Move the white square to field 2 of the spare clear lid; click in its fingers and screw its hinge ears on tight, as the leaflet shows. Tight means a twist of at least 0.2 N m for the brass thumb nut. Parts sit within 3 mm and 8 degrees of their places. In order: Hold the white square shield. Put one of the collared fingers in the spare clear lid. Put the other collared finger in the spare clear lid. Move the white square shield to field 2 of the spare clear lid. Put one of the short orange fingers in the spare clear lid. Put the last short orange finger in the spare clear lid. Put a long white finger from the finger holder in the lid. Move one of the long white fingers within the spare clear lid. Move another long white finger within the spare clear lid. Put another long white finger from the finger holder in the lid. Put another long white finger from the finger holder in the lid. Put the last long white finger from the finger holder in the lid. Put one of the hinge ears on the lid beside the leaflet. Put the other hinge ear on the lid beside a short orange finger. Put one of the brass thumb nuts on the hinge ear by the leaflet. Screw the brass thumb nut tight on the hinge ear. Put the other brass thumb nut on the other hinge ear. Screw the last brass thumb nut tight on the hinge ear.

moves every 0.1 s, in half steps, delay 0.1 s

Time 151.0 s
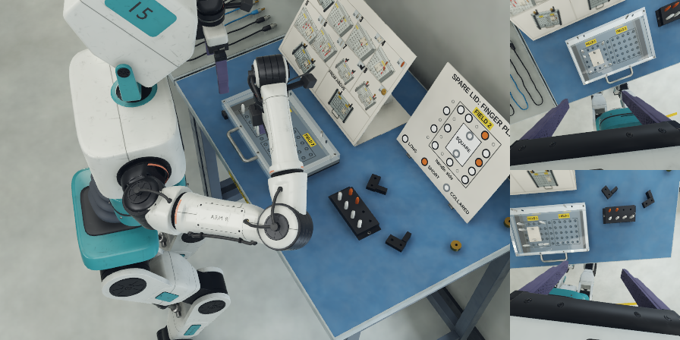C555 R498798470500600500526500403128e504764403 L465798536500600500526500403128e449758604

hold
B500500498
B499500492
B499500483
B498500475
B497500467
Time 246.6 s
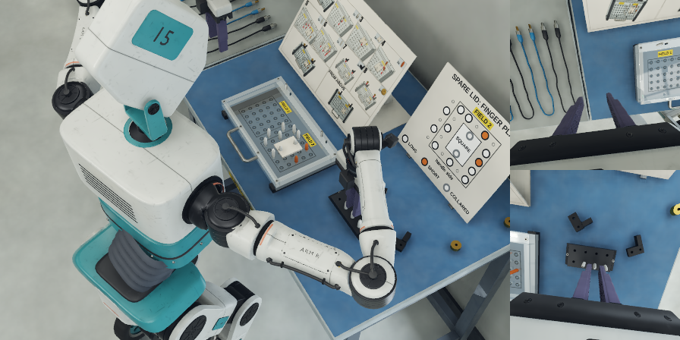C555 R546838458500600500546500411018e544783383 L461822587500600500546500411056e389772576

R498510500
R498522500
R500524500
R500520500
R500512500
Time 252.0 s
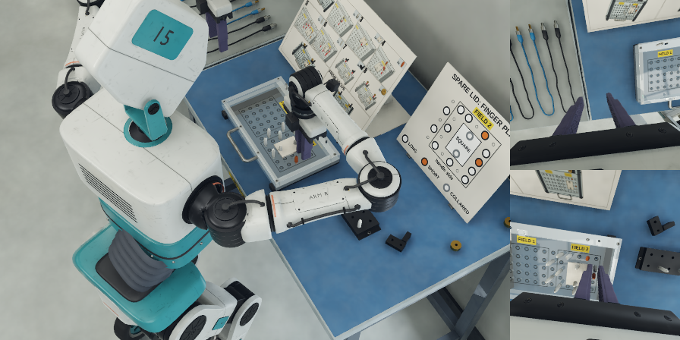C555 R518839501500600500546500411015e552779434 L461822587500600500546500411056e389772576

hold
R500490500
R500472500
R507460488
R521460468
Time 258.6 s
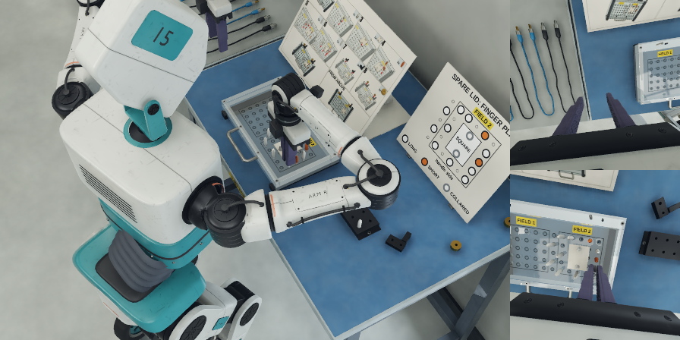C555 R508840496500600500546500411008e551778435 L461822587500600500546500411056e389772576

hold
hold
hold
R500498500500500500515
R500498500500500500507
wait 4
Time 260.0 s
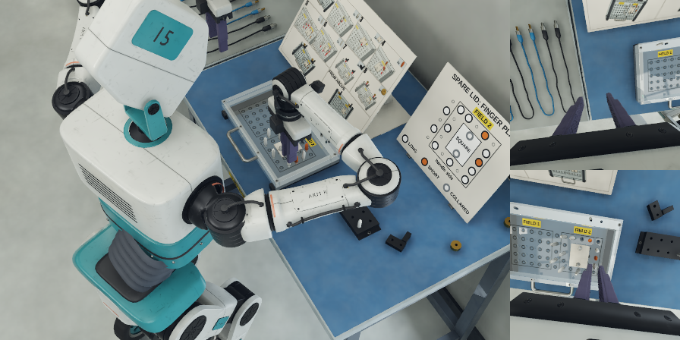C555 R510833494500600500547500411015e552775430 L461822587500600500546500411056e389772576

R566490431
R570498424e499508391
R572500421
R572500423
R572502423
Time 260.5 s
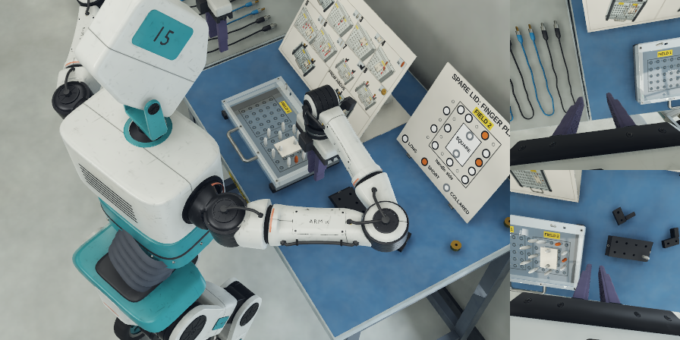C555 R528830475499600501546501411018e550778401 L461822587500600500546500411056e389772576

R572500423
R570500424
R564508430
R552520443
R534530463
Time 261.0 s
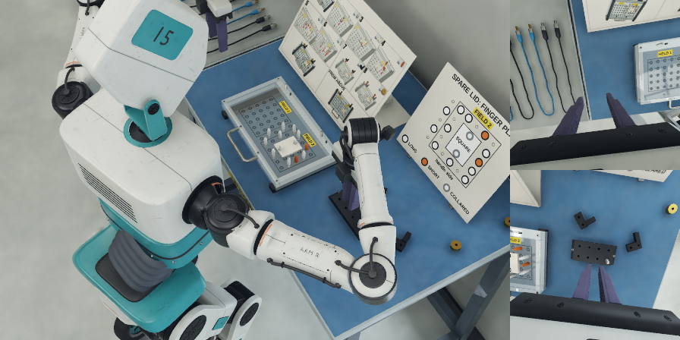C555 R548832453499600501546501411018e542782380 L461822587500600500546500411056e389772576

R515534484
R503528497
hold
hold
hold
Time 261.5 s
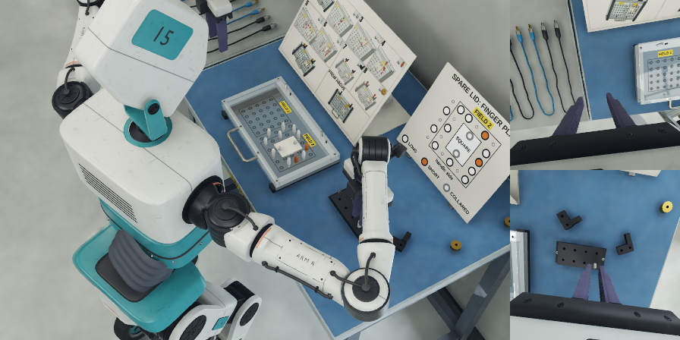C555 R550838451499600500546501411018e540783377 L461822587500600500546500411056e389772576

hold
R500512502
R500522500
R500524500
R500520500
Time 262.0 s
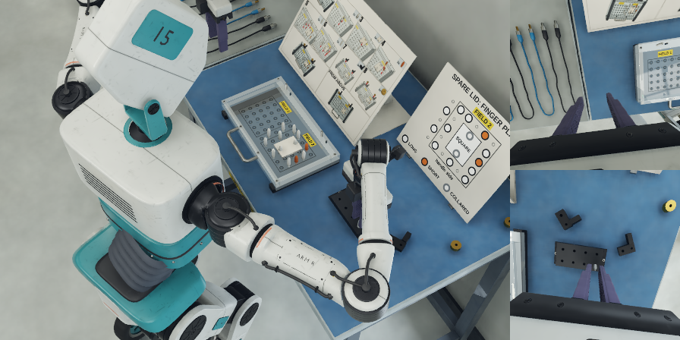C555 R550841451500600500546500411018e540784377 L461822587500600500546500411056e389772576

R500512500
R500504500500500498500
hold
R500500500500500500482
R500500500
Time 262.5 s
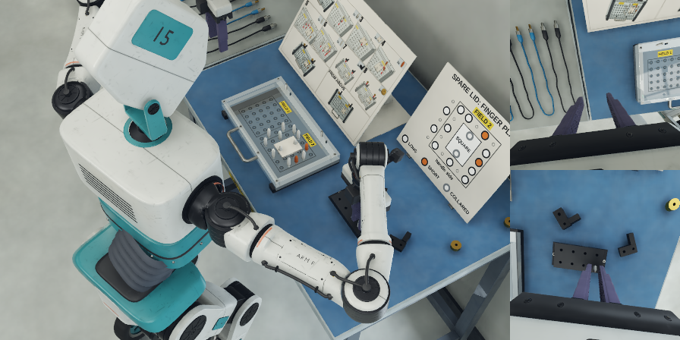C555 R550843451500600500546500411016e540784377 L461822587500600500546500411056e389772576

hold
hold
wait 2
R500480500
R500458500
R500440500
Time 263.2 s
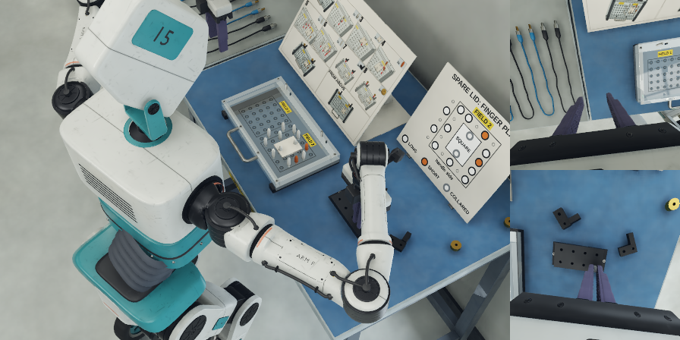C555 R550839451500600500546500411008e540784377 L461822587500600500546500411056e389772576

R495432505
R473444525
R449464547e527482553
R432484561e530476565
R423496567
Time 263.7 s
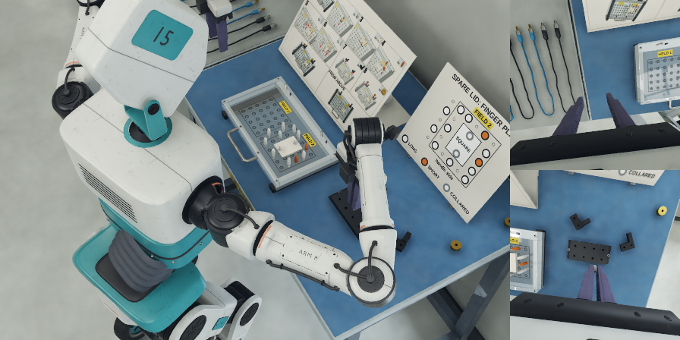C555 R540826460501600500546499411008e546779388 L461822587500600500546500411056e389772576

R422500570
R422502572
R420502572
R420500572
R422500570e503474600
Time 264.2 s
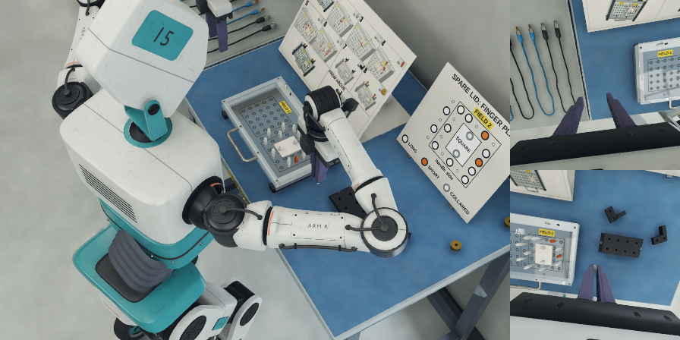C555 R519826480501600499546499411008e552774415 L461822587500600500546500411056e389772576

R424502569e495480602
R434516561e492492588
R449532547
R473540525
R492542508
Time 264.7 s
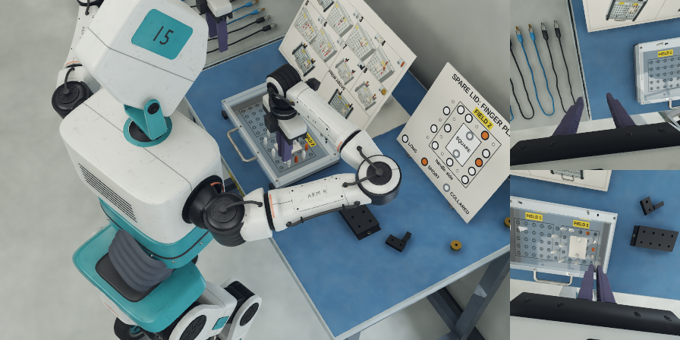C555 R503831493500600499546499411008e551773436 L461822587500600500546500411056e389771576

R500532500
R502520500
R502514500
R500512500
R500508500
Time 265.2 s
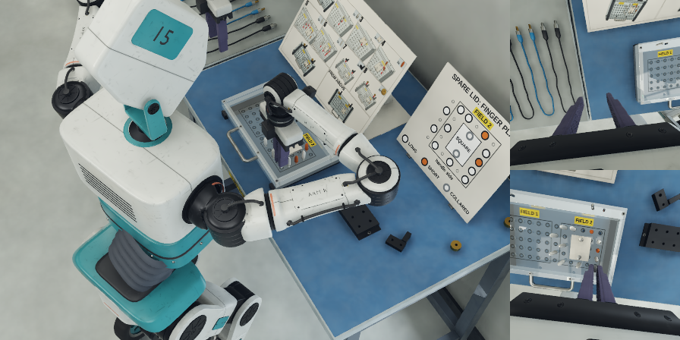C555 R503838494500600500546500411008e551776436 L461822587500600500546500411056e389771576

hold
hold
R500508500
R500512500
R500514500
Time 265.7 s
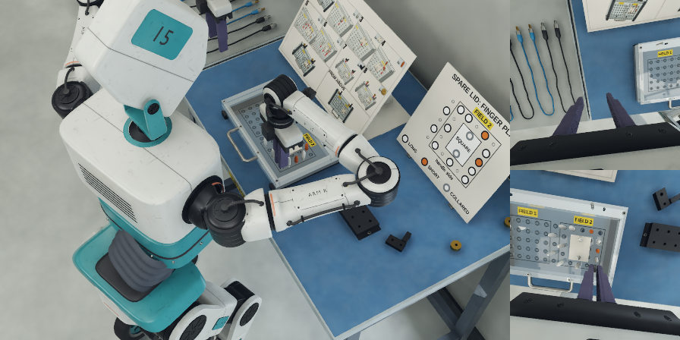C555 R503839494500600500546500411008e551777436 L461822587500600500546500411056e389771576

R500512500
R500504500
R500500500
R500498500
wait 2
R500498500500500500514
R500498500500500500507
hold
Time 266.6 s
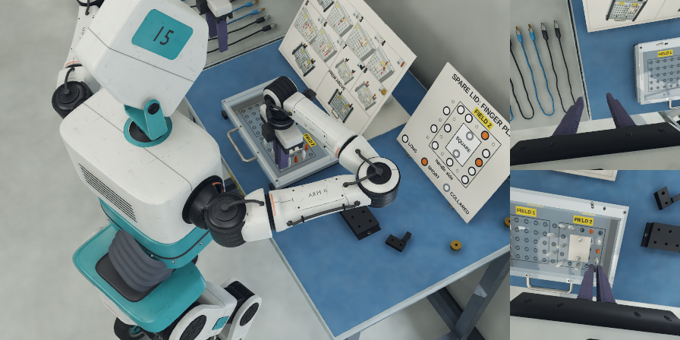C555 R503840494500600500546500411008e551777436 L461822587500600500546500411056e389771576

hold
hold
hold
R500490500
R500468500
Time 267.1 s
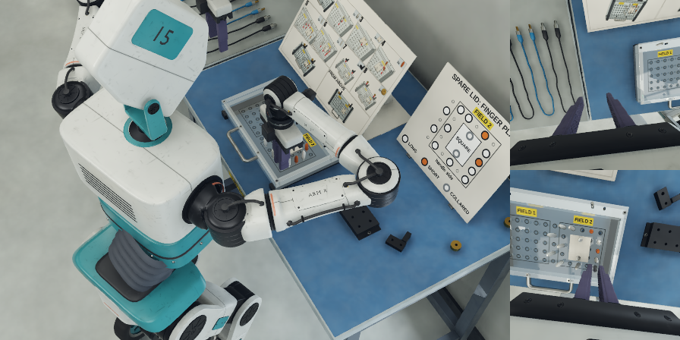C555 R503839494500600500546500411015e551776436 L461822587500600500546500411056e389771576

R510452498500504500500
R530448495500512500500
R558460493500526500540
R584480489500540500540e507494441
R599496485500548500540
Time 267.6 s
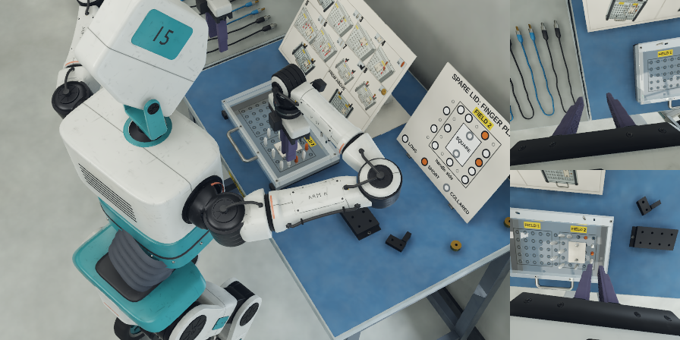C555 R512828492500600500533500406015e552772427 L461822587500600500546500411056e389772576

R605500483500550500540
R605500483500550498524
R605500485500550498500
R605500485500550498500
R605502483500550498500
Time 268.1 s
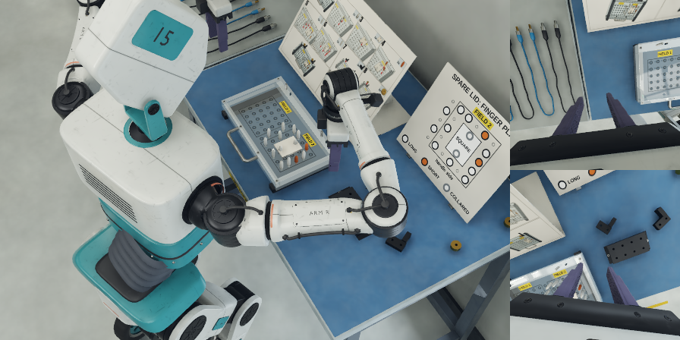C555 R541828488499600500486500401058e552775414 L461822587500600500546500411056e389772576

R595512486500544498500
R580532489500534498500e499504488
R552550494500522498500
R524560496
R506562499
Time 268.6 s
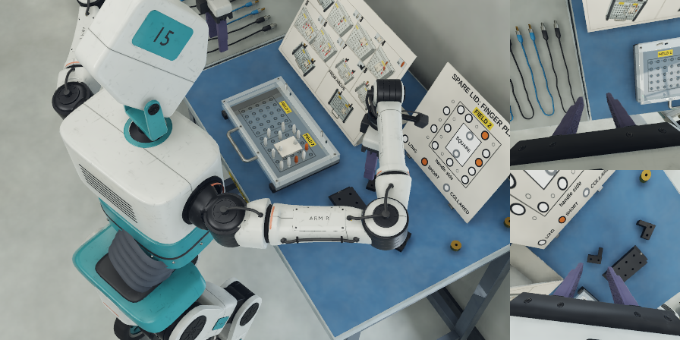C555 R562838485500600499455499411058e552778411 L461822587500600500546500411056e389772576

R500550500
R500530502
R499512502
R498502500
hold
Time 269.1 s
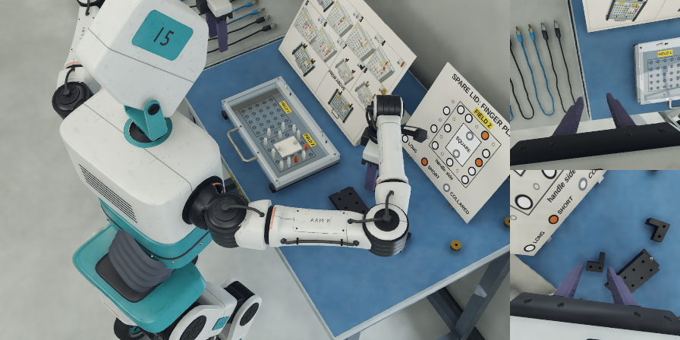C555 R562845485500600500456500410058e552781410 L461822587500600500546500411056e389772576

hold
R500510500
R502522500
R502526500
R502522500
